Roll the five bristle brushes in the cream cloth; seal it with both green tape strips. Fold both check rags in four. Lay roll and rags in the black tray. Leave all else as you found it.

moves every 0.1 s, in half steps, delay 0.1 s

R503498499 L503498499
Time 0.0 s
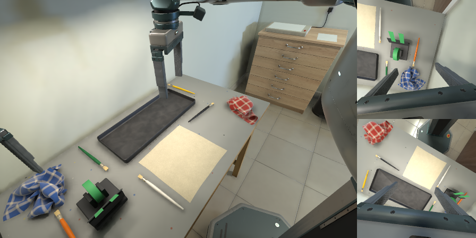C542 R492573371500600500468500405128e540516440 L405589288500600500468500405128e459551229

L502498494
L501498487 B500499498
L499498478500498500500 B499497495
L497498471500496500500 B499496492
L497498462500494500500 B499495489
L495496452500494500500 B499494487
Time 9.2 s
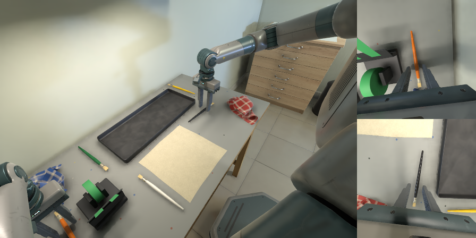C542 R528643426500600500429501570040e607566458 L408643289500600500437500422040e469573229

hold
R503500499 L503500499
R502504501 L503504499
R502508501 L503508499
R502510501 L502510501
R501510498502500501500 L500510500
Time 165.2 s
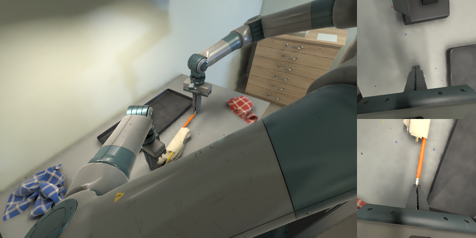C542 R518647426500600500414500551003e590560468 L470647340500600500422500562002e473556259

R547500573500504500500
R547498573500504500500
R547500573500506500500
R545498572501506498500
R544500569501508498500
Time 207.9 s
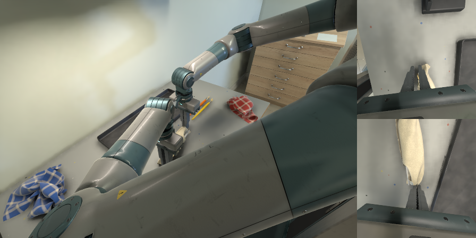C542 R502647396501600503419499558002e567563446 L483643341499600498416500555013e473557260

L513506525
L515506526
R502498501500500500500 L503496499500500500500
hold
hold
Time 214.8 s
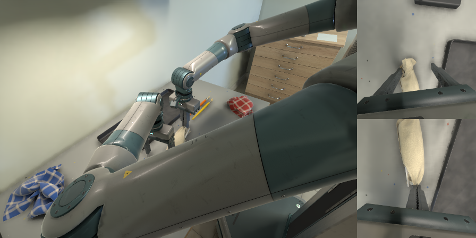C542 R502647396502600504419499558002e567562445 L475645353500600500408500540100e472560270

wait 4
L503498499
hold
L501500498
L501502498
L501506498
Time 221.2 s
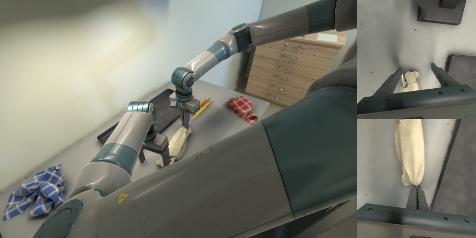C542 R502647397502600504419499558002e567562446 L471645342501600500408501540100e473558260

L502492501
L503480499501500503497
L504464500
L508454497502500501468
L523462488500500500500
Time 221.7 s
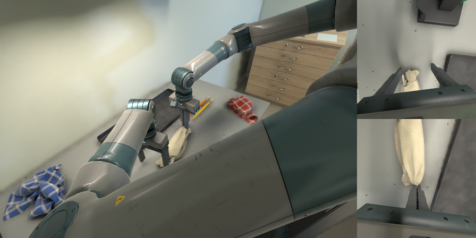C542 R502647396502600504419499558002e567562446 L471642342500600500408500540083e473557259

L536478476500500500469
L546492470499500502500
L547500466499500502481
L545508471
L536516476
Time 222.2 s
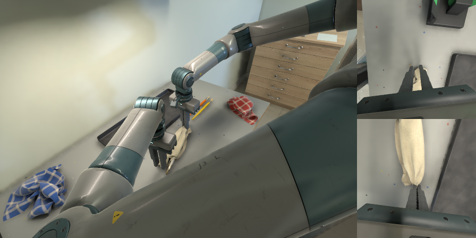C542 R502647396502600504419499558002e567562446 L478638337499600501408499540019e474555254

L523524486
L511526494
L504518500
L502508501500500500503
hold
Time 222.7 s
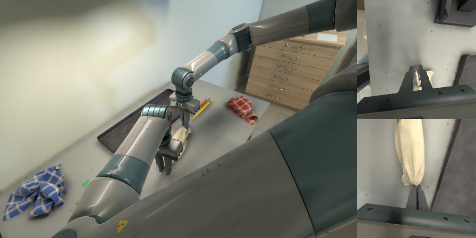C542 R502647397502600504419499558002e567562446 L482643335499600500408499540019e476557252

L503498499499500502497
hold
hold
hold
L502502501
L504508502
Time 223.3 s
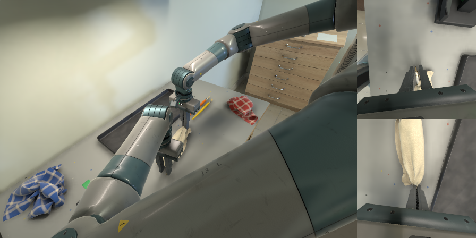C542 R502647397502600504419499558002e567562446 L482643335499600500408499540019e476557252

L504516500501500498503
L505520498
L503518497500500500497
L503514499
hold
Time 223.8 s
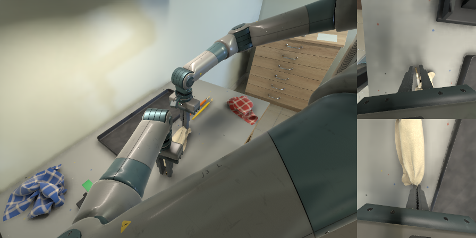C542 R502647396502600504419499558002e567562446 L482647334499600500408499540017e476559252

L504502502500500500500
hold
hold
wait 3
L503498499500500500494
L503498499500500500491
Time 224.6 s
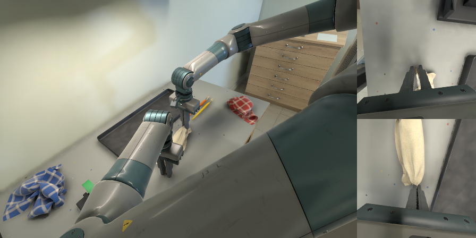C542 R502647396502600504419499558002e567562446 L482648335499600500408499540017e476559253

hold
L502496501500500500495
hold
hold
L502498501
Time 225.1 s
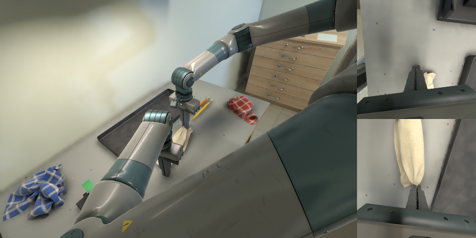C542 R502647396502600504419499558002e567562446 L482648334500600500408500540003e476559252

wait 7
L502498496
L499498493
L498498490
L497498488
L497498488
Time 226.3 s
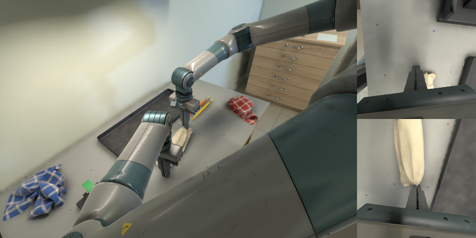C542 R502647396502600504419499558002e567562446 L482648333500600500408500540003e477559252

L497498486
L497498488
L497496488
L495496487
L496498485
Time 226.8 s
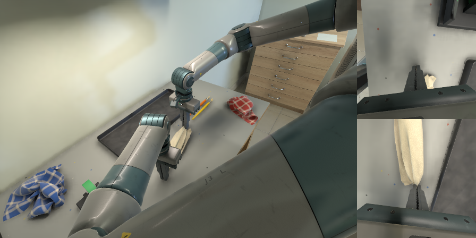C542 R502647396501600503419499558002e567562446 L481648331500600500408500540003e477558249

L496498485
L497498486
L497498488
L497498486
L496498485
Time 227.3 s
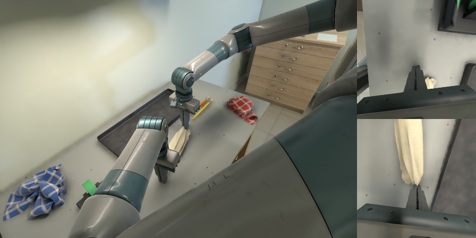C542 R502647396501600503419499558002e567562446 L480648328500600500408499540003e478557246

L496496485
L496496485
L496496485
L496498485
L496498485
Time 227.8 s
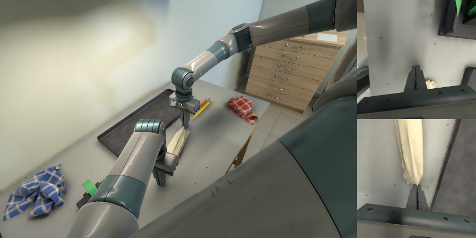C542 R502647396501600503419499558002e567562446 L478648325500600500408500540003e478555244

L495498487
L495496487
L495496487
L496498485
L496498485
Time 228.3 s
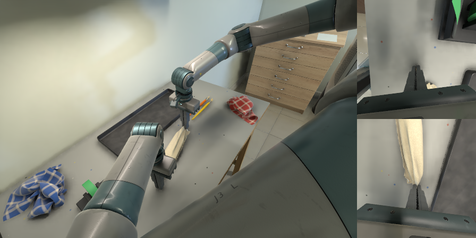C542 R502647396501600503419499558002e567562446 L477648322500600500408500540003e479554241

L496498485
L496496485
L496496485
L496496485
L495498487
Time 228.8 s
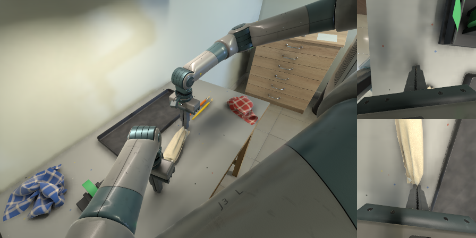C542 R502647396501600503419499558002e567562446 L476647319500600500408500540003e480553239

L495498487
L497498488
L497498486
L497498488
L497496488
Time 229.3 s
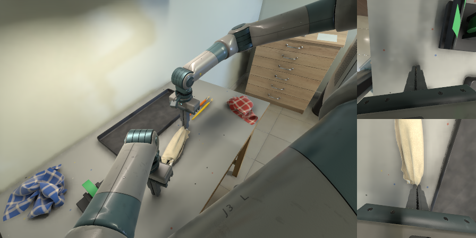C542 R502647397502600504419499558002e567562446 L474648316500600500408500540003e481551237

L497496488
L497496488
L497498488
L497498488
L497498488
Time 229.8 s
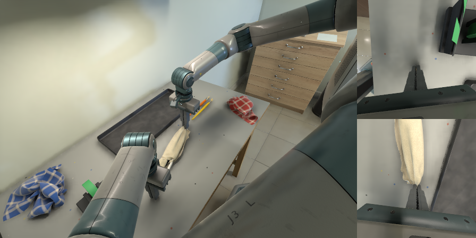C542 R502647397502600504419499558002e567562446 L473647313500600500408500540003e482550234

L497498488
L497498488
L497498488
L497496486
L496496485
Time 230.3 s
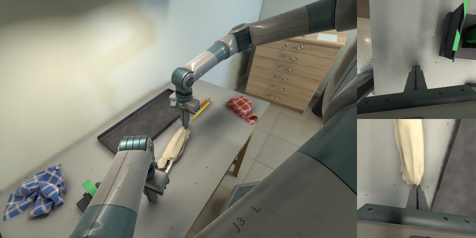C542 R502647397502600504419499558002e567562446 L472647311500600500408500540003e483549232

L496496485
L497498488
L496498489
L496498489
L497496488
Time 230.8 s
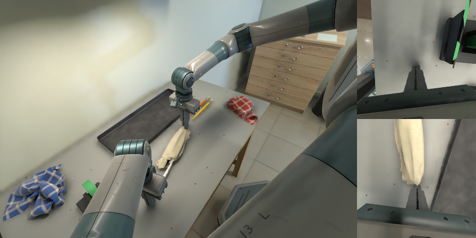C542 R502647396502600504419499558002e567562446 L471647308500600500408500540003e483547230

L497496486
L496496485
L495498487
L497498488
L497498488
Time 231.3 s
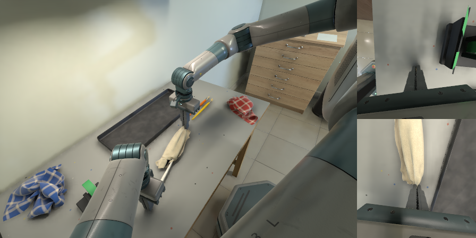C542 R502647396501600504419499558002e567562446 L469647305500600500408500540003e484546228

L497496488
L497496488
L497498488
L497498488
L497498488
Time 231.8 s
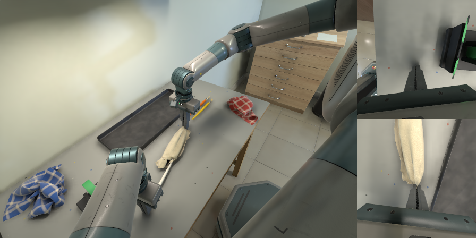C542 R502647396502600504419499558002e567562446 L468647302500600500408500540003e485545226

L497496488
L497498488
L498498488
hold
hold
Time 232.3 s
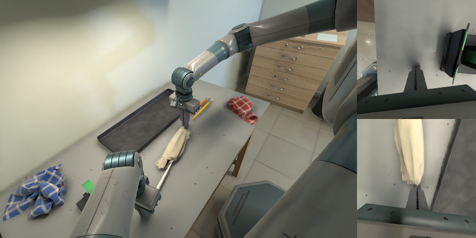C542 R502647396502600504419499558002e567562446 L467647299500600500408500540003e486544225

hold
L508494491
L518490479500498500500
L534470467500494500500
L547452461500488500500
L550444469500478500500
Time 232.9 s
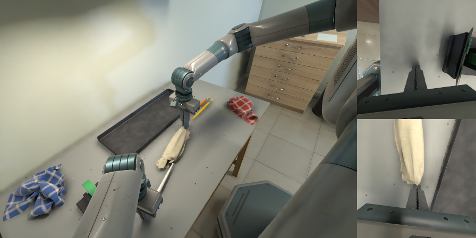C542 R502647396502600503419499558002e567562446 L469646296500600500408500539003e488541222

L548452484499468497500
L540466498499460497500
L535476504499458497500
L532484507500458500500
L532488507500458500500
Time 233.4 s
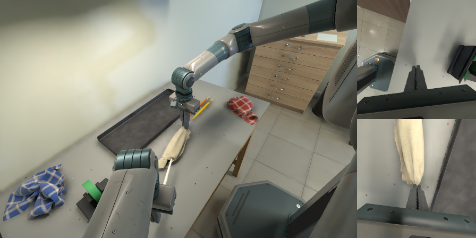C542 R502647396502600503419499558002e567562446 L478637293500600500401500516003e492536216

L531492509500458500500
L528494510500458500500
L527496509500458500500e493504510
L525498508500458500500
L523498508500460500500
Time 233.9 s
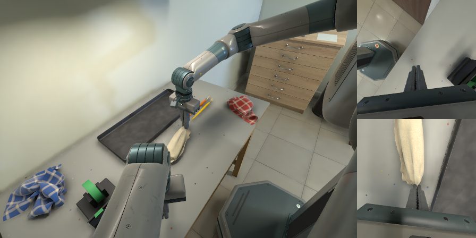C542 R502647396502600504419499558002e567562446 L484635294500600500401500485003e491536216

L521500507500460500500
L522502505500458500500
L519504506502458501500
L515506504502458501500
L514508504500458500500
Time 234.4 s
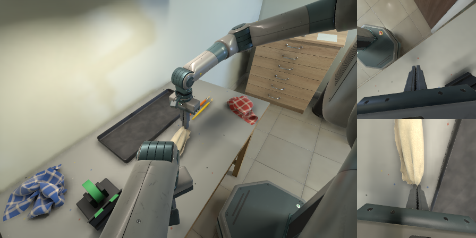C542 R502647396502600504419499558002e567562446 L489636296500600500411500454003e491537217

L514512504500458500500
L514516504500458500500
L514530504500460500500
L512542503500464500500
L507546503500474500500
